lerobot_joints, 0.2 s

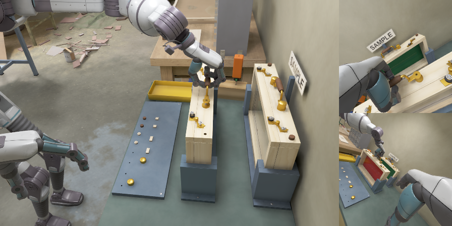R joints 74 99 -54 111 118 -34 -29, 620 -515 347, 25 15 -96, 84 46 29, 119, tips 21 -14 152, 30 130 154, 6 130 155. L joints 107 17 -82 72 49 -75 60, 933 -30 269, 1 3 -100, -100 -5 -1, 0, tips 26 -44 132, 27 -68 135, 9 -57 78. Torso joints 471. Base. Camera 952 -829 783, -16 77 -62, 99 15 -6
{"right_j1.pos": 73.7, "right_j2.pos": 99.0, "right_j3.pos": -53.9, "right_j4.pos": 110.7, "right_j5.pos": 117.9, "right_j6.pos": -33.7, "right_j7.pos": -29.0, "right_grip.pos": 100, "right_thumb_x.pos": 21.3, "right_thumb_y.pos": -13.6, "right_thumb_z.pos": 151.9, "right_index_x.pos": 29.9, "right_index_y.pos": 129.6, "right_index_z.pos": 153.6, "right_middle_x.pos": 5.7, "right_middle_y.pos": 130.3, "right_middle_z.pos": 154.5, "left_j1.pos": 107.3, "left_j2.pos": 16.7, "left_j3.pos": -82.3, "left_j4.pos": 71.8, "left_j5.pos": 49.1, "left_j6.pos": -74.9, "left_j7.pos": 60.3, "left_grip.pos": 0, "left_thumb_x.pos": 25.9, "left_thumb_y.pos": -44.1, "left_thumb_z.pos": 132.3, "left_index_x.pos": 27.5, "left_index_y.pos": -68.2, "left_index_z.pos": 135.0, "left_middle_x.pos": 8.9, "left_middle_y.pos": -56.7, "left_middle_z.pos": 78.4, "t1.pos": 471.2, "forward.pos": 0.0, "left.pos": 0.0, "turn_left.pos": 0.0}

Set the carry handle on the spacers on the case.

{"right_j1.pos": 73.7, "right_j2.pos": 99.0, "right_j3.pos": -53.9, "right_j4.pos": 110.7, "right_j5.pos": 117.9, "right_j6.pos": -33.7, "right_j7.pos": -29.1, "right_grip.pos": 100, "right_thumb_x.pos": 21.2, "right_thumb_y.pos": -13.5, "right_thumb_z.pos": 151.9, "right_index_x.pos": 30.0, "right_index_y.pos": 129.5, "right_index_z.pos": 153.6, "right_middle_x.pos": 5.7, "right_middle_y.pos": 130.2, "right_middle_z.pos": 154.5, "left_j1.pos": 107.3, "left_j2.pos": 16.7, "left_j3.pos": -82.3, "left_j4.pos": 71.8, "left_j5.pos": 49.1, "left_j6.pos": -75.0, "left_j7.pos": 60.3, "left_grip.pos": 0, "left_thumb_x.pos": 26.5, "left_thumb_y.pos": -43.3, "left_thumb_z.pos": 132.3, "left_index_x.pos": 27.5, "left_index_y.pos": -69.6, "left_index_z.pos": 134.8, "left_middle_x.pos": 8.9, "left_middle_y.pos": -56.4, "left_middle_z.pos": 79.0, "t1.pos": 471.3, "forward.pos": 0.1, "left.pos": 0.1, "turn_left.pos": 0.0}
